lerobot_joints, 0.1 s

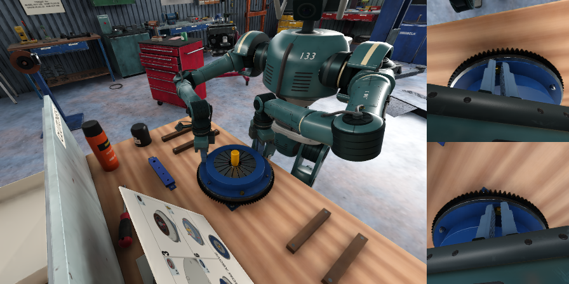R joints 69 33 -79 103 -107 94 112, 437 -114 86, 0 0 -100, -70 -71 1, 12. L joints 86 16 -103 127 -103 81 -96, 261 15 87, 1 0 -100, 48 88 1, 10. Torso joints 484. Base. Camera 778 347 593, -52 -61 -60, -74 68 -5
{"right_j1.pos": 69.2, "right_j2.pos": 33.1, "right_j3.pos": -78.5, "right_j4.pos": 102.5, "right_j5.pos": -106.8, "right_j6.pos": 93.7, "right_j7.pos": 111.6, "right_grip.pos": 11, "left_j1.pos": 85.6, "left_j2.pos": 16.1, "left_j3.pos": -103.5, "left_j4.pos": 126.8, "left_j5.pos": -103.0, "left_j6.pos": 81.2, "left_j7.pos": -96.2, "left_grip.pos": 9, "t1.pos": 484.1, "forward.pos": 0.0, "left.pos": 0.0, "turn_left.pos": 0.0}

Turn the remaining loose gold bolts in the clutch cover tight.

{"right_j1.pos": 67.3, "right_j2.pos": 33.2, "right_j3.pos": -76.2, "right_j4.pos": 103.1, "right_j5.pos": -108.0, "right_j6.pos": 95.2, "right_j7.pos": 134.6, "right_grip.pos": 0, "left_j1.pos": 83.6, "left_j2.pos": 15.7, "left_j3.pos": -101.7, "left_j4.pos": 126.2, "left_j5.pos": -103.5, "left_j6.pos": 83.5, "left_j7.pos": -73.7, "left_grip.pos": 23, "t1.pos": 484.1, "forward.pos": 0.1, "left.pos": 0.0, "turn_left.pos": 0.0}
